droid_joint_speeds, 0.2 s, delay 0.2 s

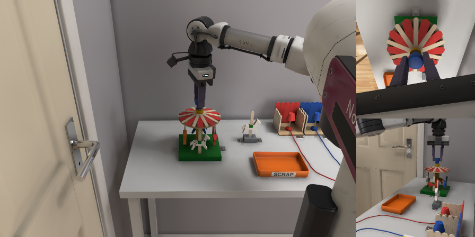R joints -6 104 -86 70 -78 98 -40, 698 410 985, 0 0 -100, 89 45 0, 28. Torso joints 584. Camera -132 267 1383, 85 22 -48, 24 -97 -2

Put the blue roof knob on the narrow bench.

[0.01, -0.01, 0.02, 0.02, -0.01, 0.01, -0.43, 0.84, 0.000]
